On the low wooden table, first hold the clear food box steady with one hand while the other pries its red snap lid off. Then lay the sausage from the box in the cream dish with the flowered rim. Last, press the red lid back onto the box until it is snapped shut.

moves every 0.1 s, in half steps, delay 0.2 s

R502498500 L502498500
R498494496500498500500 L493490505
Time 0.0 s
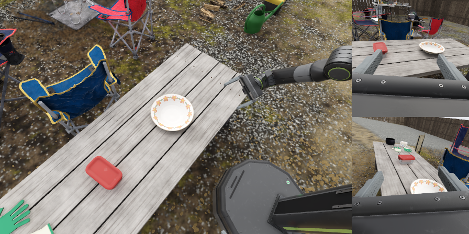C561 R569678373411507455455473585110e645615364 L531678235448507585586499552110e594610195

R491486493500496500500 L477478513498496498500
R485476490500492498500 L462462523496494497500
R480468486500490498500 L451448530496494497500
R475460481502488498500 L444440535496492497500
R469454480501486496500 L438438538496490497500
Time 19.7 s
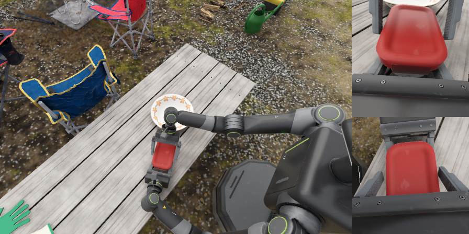C561 R495734320486576437402500522110e575698346 L494744318521539590597500477078e541735227

hold
hold
hold
hold
R504498500500498500500 L498498500500498500500
hold
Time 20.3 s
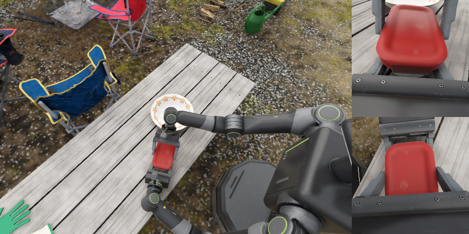C561 R494734320486577437403500522097e575698346 L494743318521539590597500477078e541735227

R506498499500500500492
hold
hold
R506494499498498500500 L500500500
R506492499494498501500 L500502500
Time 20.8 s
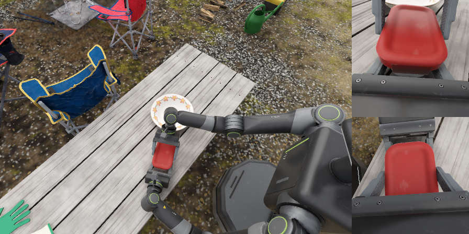C561 R494734320486577437403500522097e575698346 L494743318521539590597501477078e541735227

R506486499490500501500 L500504500
R506482501488500501500 L500506500
R504478501486500504500 L498508500
R504482503488500501500 L498508500
R504490501492500501500
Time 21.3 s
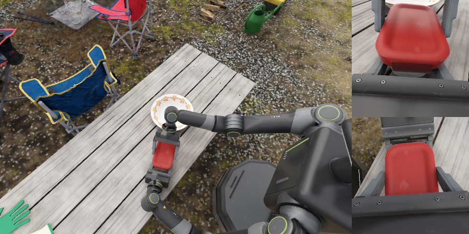C561 R495731320484572432403499522097e576699347 L494744318521539590597500477078e541735227

R504492501494500501500 L498510500
hold
hold
hold
R504480501498502500500
R507464505496502500500 L498508498
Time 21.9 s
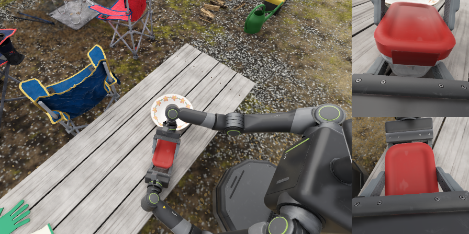C561 R495730321484568429402500522097e576699349 L494744318522538590597500476078e541735227

R512460515498504500500 L500506498
R523462525498506500500
R537474542500512500500 L500504500
R551486556502516498500
R560494565502518498500
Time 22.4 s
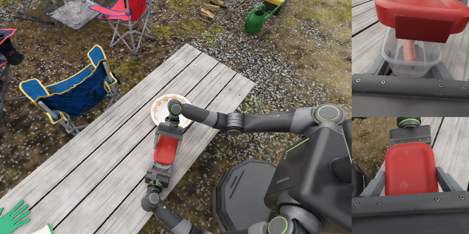C561 R498722324481567428403500525097e578702350 L494744318521538590597500477077e541735227

R565498573502520498500
R568500574502520498500
R570502576504520498500
R568504576504520498500
R568504576501522496500
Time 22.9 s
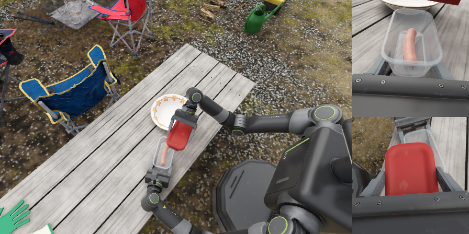C561 R514720342469569434410501543097e591718358 L494744318521538590597500477077e541735227

R568506578501522496500
R570508578504520498500
R570510578504520498500
R568512578504522498500
R568512576504522498500
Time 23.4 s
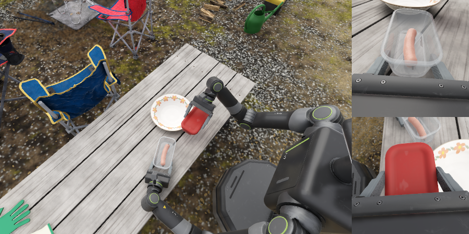C561 R533722363458572444421501561097e609727372 L494744318521539590597500477077e541735227

R568514574504522498500
R561522569502520500500
R554534560502516500500
R537548542502510498500
R521558522502506498500
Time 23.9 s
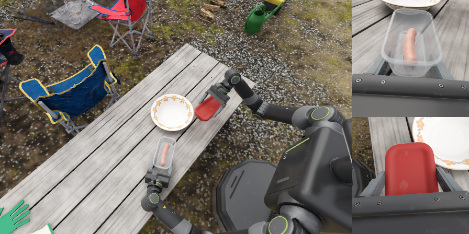C561 R554727386449574457436500577097e639730389 L494744318521539590597500478077e541735227

R509560509
R502554502
R500538500
R500522498500500500513
R500510500
